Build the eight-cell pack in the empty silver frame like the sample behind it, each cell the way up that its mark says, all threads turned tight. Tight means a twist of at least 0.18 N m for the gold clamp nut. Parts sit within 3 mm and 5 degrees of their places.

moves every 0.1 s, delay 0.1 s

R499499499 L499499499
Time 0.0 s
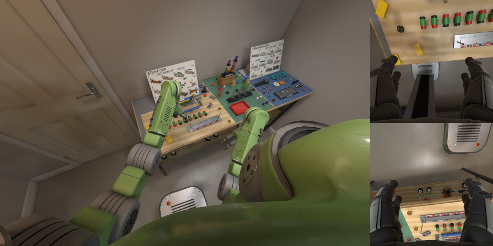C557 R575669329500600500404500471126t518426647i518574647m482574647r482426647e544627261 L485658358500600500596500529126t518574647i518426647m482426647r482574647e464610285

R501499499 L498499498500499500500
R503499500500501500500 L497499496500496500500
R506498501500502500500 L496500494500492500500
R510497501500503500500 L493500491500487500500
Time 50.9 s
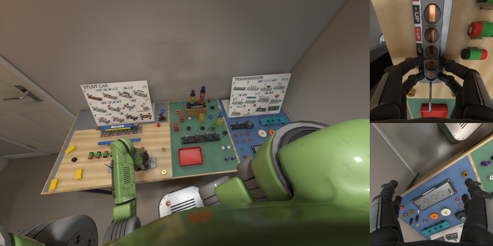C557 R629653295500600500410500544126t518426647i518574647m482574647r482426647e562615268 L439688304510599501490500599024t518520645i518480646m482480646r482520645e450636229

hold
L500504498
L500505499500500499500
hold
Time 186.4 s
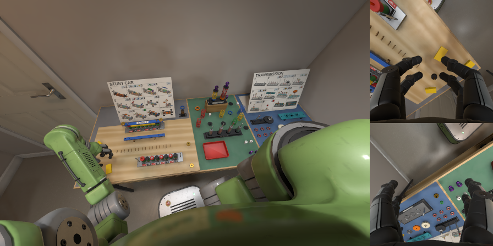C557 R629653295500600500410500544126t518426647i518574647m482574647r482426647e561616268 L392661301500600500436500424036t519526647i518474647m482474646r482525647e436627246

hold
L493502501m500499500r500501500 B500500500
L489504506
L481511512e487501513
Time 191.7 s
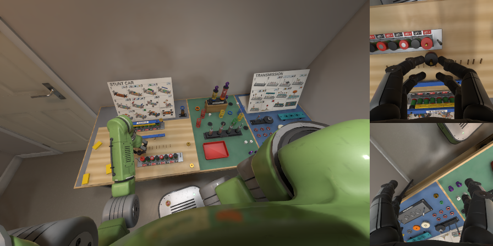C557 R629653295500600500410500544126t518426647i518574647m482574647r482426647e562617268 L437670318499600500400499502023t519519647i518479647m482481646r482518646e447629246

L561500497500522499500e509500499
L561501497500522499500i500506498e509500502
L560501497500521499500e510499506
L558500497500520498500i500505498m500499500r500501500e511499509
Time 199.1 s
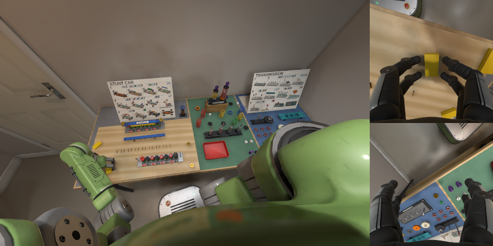C557 R629653295500600500410500544126t518426647i518574647m482574647r482426647e562616268 L385690296500600500406500465040t519528647i518472647m482472647r482528647e439635242

L500504499
hold
hold
Lt500497500i500503500m500503500r500497500
Lt500495500i500506500m500505500r500495500
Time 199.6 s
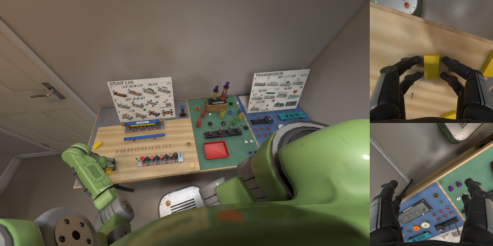C557 R629653295500600500410500544126t518426647i518574647m482574647r482426647e562616268 L385691296500600500407500464040t519528647i518472647m482472647r482528647e439636242

hold
Lt500495500i500506500m500505500r500495500
Lt500497499i500504499m500504499r500496499
Lt500490497i500515495m500515495r500485495
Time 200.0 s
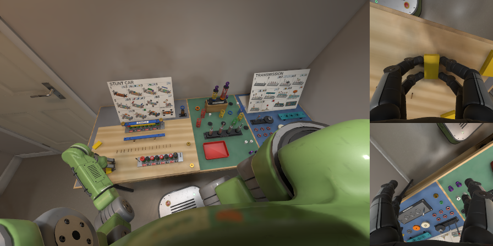C557 R629653295500600500410500544126t518426647i518574647m482574647r482426647e562616268 L385691296500600500407500464028t519522647i518478647m482477647r482523647e439636242

Lt500484494i500524490m500523491r500477491
Lt500484494m500523491r500477491
Lm500521492
Lt500486495i500520492m500520493r500480492
Lt500487495m500519493r500480493
L501499500i500519493m500518493r500481493
L505493502500497500500i500518493
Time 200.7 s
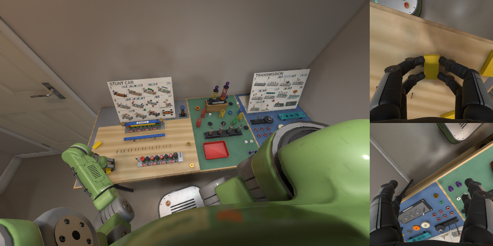C557 R629653295500600500410500544126t518426647i518574647m482574647r482426647e562616268 L385691296500600500407500464024t519520646i518480646m482480646r482520646e439636242

L510485506500492500500r500482493
L521473512500486500500
L531462518500480500500
L541457522500473499500
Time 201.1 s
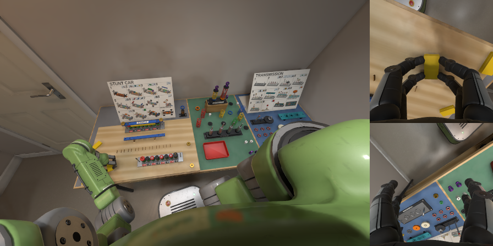C557 R629653295500600500410500544126t518426647i518574647m482574647r482426647e562616268 L390684299500600500412500453024t519520646i518480646m482480646r482520646e440635242

L549458523500468499500
L554469517500466499500
L558481509500465499500
L559491502500466499500
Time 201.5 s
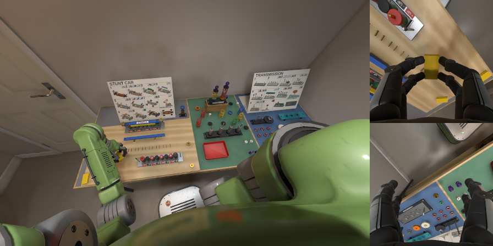C557 R629653295500600500410500544126t518426647i518574647m482574647r482426647e562616268 L411668308499600500441500419024t519520646i518480646m482480646r482520646e443631243

L558497499500466499500
L554503497500468498500
L548508498500472498500
L536515499500479499500
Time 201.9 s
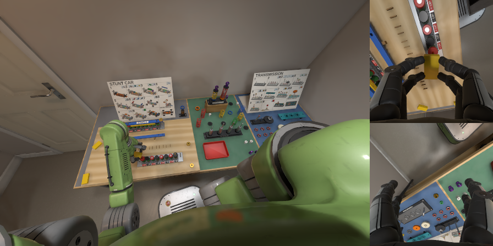C557 R629653295500600500410500544126t518426647i518574647m482574647r482426647e562616268 L436666309499600500488500401024t519520646i518480646m482480646r482520646e448631239

L524521499500485499500
L512519499500492499500
L504512499
L501506499
